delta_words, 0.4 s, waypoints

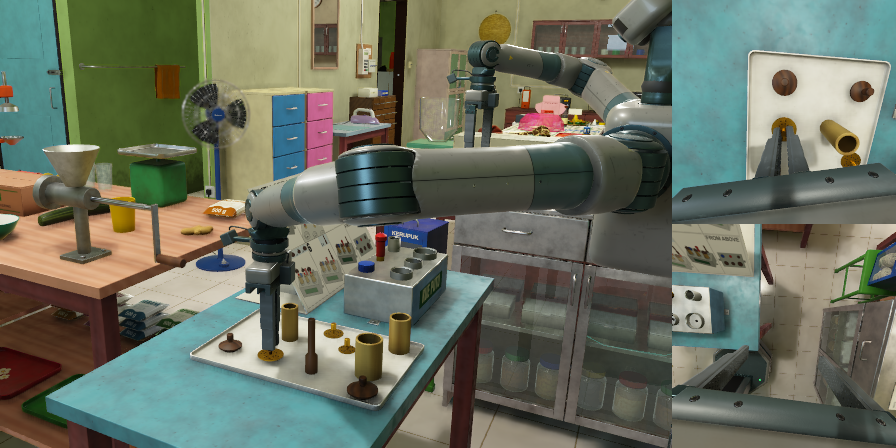R 397 230 1649, 0 100 0, 53 0 85, 128. L -116 511 1029, 0 100 -1, 22 1 97, 10. Base. Camera 550, 0 26 97, 100 -2 0

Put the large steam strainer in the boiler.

R right 0 tipaway 0 L right 121 up 69 away 48 ccw 1 close 3 B500500500
